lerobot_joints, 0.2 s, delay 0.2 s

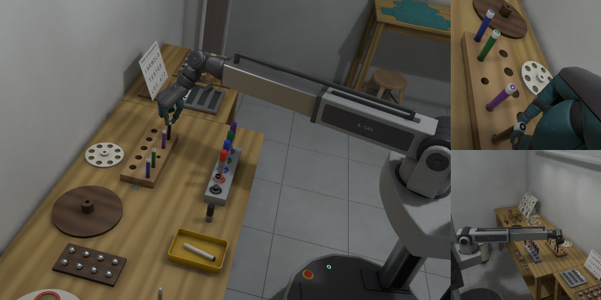R joints 27 88 292 34 -73 -69, 819 -268 106, 0 0 -100, 81 59 0, 0, tips 16 36 122, 17 59 122, 7 33 77, -8 29 70, -16 30 61. Torso joints 614. Camera 711 992 1021, -6 -78 -62, -99 -3 13
{"j1.pos": 26.6, "j2.pos": 88.0, "j3.pos": 291.9, "j4.pos": 34.0, "j5.pos": -72.6, "j6.pos": -68.8, "grip.pos": 0, "thumb_x.pos": 15.6, "thumb_y.pos": 36.3, "thumb_z.pos": 121.5, "index_x.pos": 16.7, "index_y.pos": 59.1, "index_z.pos": 121.7, "middle_x.pos": 6.5, "middle_y.pos": 32.9, "middle_z.pos": 77.4, "ring_x.pos": -8.1, "ring_y.pos": 28.6, "ring_z.pos": 70.5, "little_x.pos": -16.1, "little_y.pos": 29.8, "little_z.pos": 60.8, "t1.pos": 613.9}

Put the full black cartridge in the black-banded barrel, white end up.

{"j1.pos": 26.6, "j2.pos": 90.2, "j3.pos": 291.2, "j4.pos": 33.7, "j5.pos": -74.5, "j6.pos": -67.5, "grip.pos": 0, "thumb_x.pos": 17.3, "thumb_y.pos": 49.6, "thumb_z.pos": 116.4, "index_x.pos": 18.3, "index_y.pos": 47.5, "index_z.pos": 118.8, "middle_x.pos": 7.1, "middle_y.pos": 31.5, "middle_z.pos": 72.1, "ring_x.pos": -8.0, "ring_y.pos": 27.3, "ring_z.pos": 65.4, "little_x.pos": -16.2, "little_y.pos": 31.0, "little_z.pos": 57.9, "t1.pos": 613.9}
